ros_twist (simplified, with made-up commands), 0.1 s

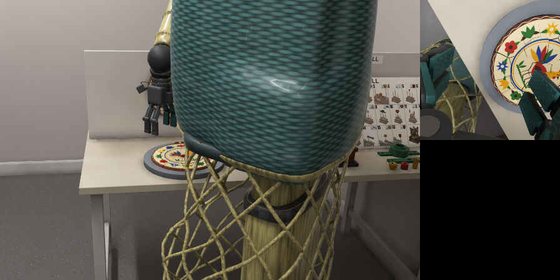R 407 -143 174, 1 0 -100, 6 -100 0, 90. Base. Camera -551 992 711, 52 -77 -36, -82 -57 4

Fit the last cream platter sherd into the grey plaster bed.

twist: {linear: {x: 0.035, y: 0.143, z: 0.140}, angular: {x: 0.00, y: 0.00, z: 0.00}}
gripper: {position: 0.090}
cmd_vel: {linear: {x: 0.000, y: 0.000}, angular: {z: 0.00}}
